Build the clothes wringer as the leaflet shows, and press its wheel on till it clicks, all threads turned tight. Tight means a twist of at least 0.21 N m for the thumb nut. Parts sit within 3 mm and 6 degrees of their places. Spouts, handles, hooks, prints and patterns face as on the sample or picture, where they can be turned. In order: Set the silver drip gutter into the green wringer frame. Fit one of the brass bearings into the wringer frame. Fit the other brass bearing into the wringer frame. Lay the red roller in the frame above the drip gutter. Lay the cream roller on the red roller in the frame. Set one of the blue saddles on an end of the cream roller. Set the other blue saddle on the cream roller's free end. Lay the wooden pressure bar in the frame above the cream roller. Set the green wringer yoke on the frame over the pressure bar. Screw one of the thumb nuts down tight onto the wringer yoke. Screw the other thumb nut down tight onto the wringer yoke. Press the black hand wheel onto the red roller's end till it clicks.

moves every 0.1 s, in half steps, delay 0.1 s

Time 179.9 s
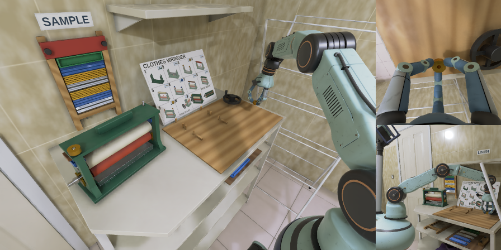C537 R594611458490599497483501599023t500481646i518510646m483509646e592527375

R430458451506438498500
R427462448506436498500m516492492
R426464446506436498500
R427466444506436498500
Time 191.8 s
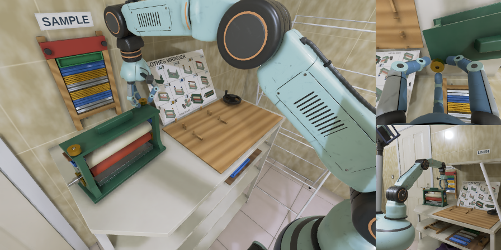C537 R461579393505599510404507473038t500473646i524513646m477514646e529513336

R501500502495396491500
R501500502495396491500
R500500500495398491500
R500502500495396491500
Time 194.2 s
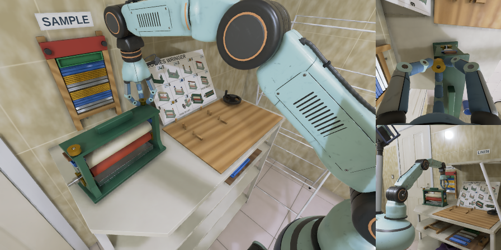C537 R461579393505599510522509403024t500480646i518510646m484510646e529513336

R500500500506610511500t500511495i487493494m511492494
R500500500506610511500
R500500500506610511500i488494495
R500500500506610511500
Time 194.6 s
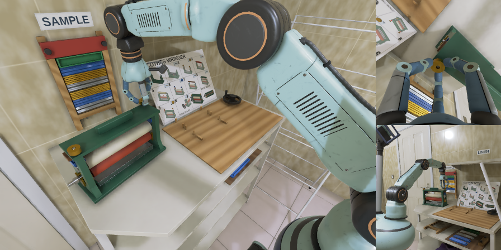C537 R461579393505599510442511419023t500480646i517509645m484510646e529513336

R500500500506610511500
R500500500506610511500
R500500500506610511500i490493496
R500500500506610511500
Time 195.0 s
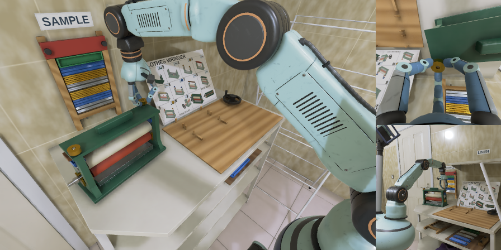C537 R461579394505599510401506489023t500480646i516510645m483510646e529513337

R500500500506610511500
R499500498506610511500
R499500498506612511500m512491493
R499500498506610511500
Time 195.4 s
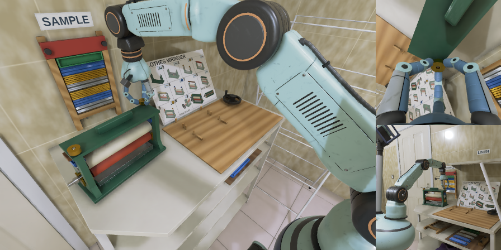C537 R462579394505599509425498566023t500480646i516510646m483510646e529513337

R499500498508610509500
R499500498508610509500
R499500498506610511500i490491495
R497500500506612511500
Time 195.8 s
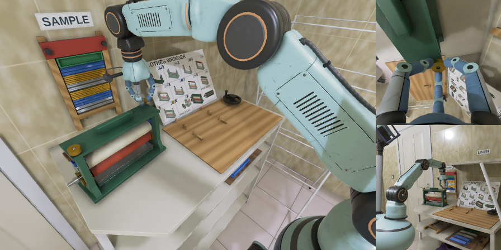C537 R462579394505599509498491600023t500481645i517511646m483510646e529513337

R497500500506610511500
R497502500508610509500
R497502500508610509500
R497500500506610511500
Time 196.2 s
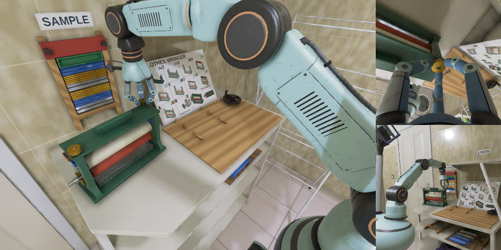C537 R462579394505599510573490568023t500481645i517511647m483511646e529513337

R497500500506612511500
R498500501506612511500
R498500501506606511500
R498500501505574506500
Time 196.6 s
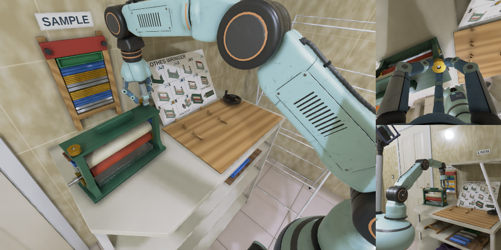C537 R462579393505599509600496491023t500481645i518511647m484511646e529513337

hold
Rt500509496i488491493m510489494
R498500501500500500500
hold
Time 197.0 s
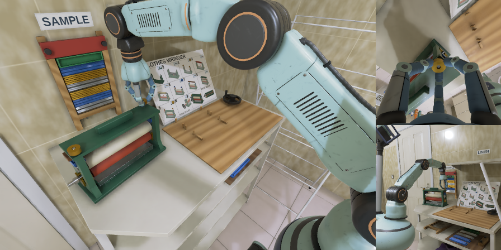C537 R462579393505599510591499459023t500481645i518510647m485511646e529513337

Rt500508497i490492495m509491495
Rt500503499i496497498m504496498
R498500501500494500500t500499500i501500500m499500500
R498500501500492500500t500497500i502501500m498501500
R498502501502492499500t500495500i504502500m496502500
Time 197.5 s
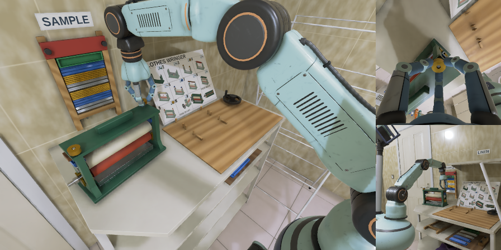C537 R462579393505599509592499460025t500480646i519511647m484511646e529513337

R498502501499462496500
R500500500497422493500t500499500
R500500500495400491500t500499500m497501500
R500500500495396491500i501501500
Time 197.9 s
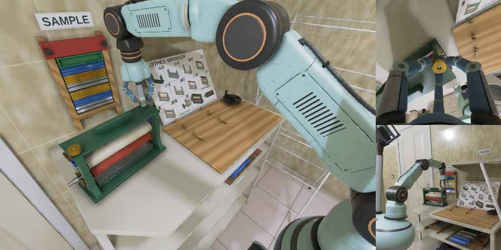C537 R461579394505599510599496490033t500475646i523513647m480513646e529513336

R500500500494398489500t500498501m497500501
R500498500494398489500m498500501
R500500500495396491500
R500500500495396491500
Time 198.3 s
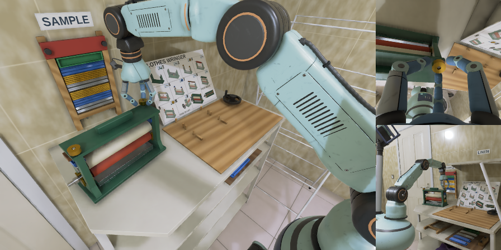C537 R461579394505599510577490562037t500474647i523513647m477513646e529513336

R500500500494398489500
R500500500494396489500
R500500500494396489500
R501500502494398489500
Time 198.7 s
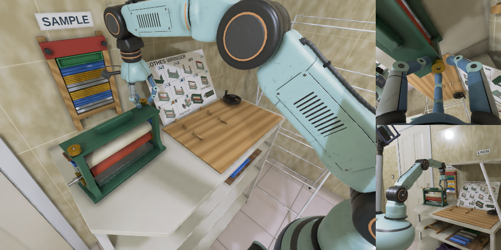C537 R461579393505599510510489599037t500473647i524513647m477513647e529513336

R500500500494396489500
R500500500495396491500
R500500500495396491500
R500500500494398489500
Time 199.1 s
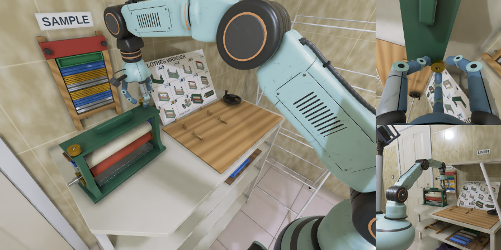C537 R461579394505599510437495578037t500473647i524514647m477513647e529513336

R500500500494398489500
R500500500494396489500
R500500500495398491500
R500500500495398491500
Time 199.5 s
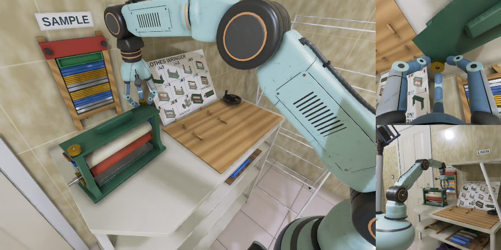C537 R461579394505599510401504511037t500473647i524514647m477513647e529513337

R500500500494396489500
R500500500494396489500
R500502500495396491500
R500500500495396491500
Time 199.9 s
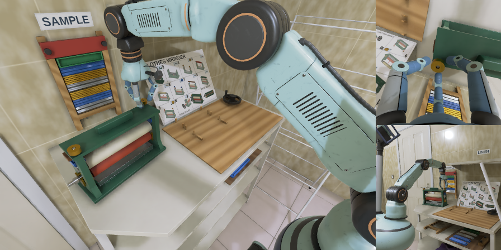C537 R461579394505599509422510439037t500473647i524514647m477513647e529513337

R500500500494396489500
R500500500494396489500
R500500500495396491500
R500500500495398491500
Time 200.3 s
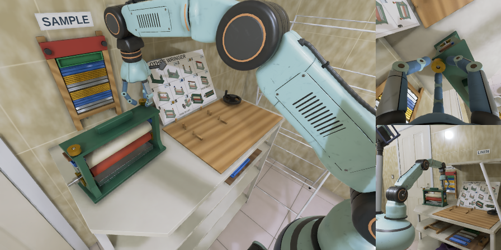C537 R461579394505599509489510401037t500473647i524514647m477513647e529513337

R500500500495398491500
R500500500495400491500
R500500500498430494500
hold
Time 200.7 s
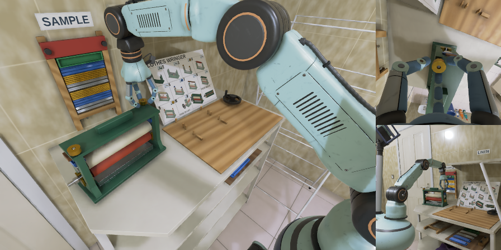C537 R461579394505599510561505421037t500473647i524514647m477513647e529513337

R500500500499496498500
hold
R500500500500500500500
hold
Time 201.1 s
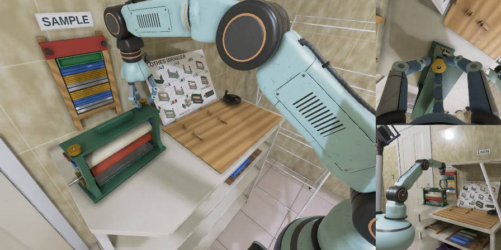C537 R461579394506599510570503429037t500473647i524514647m477513647e529513337

hold
R500500500500502500500t500504500i496498500m503498500
R500500500500504500500t500505500i495497500m504497500
R500500500501506502500t500505500i495497500m505497500
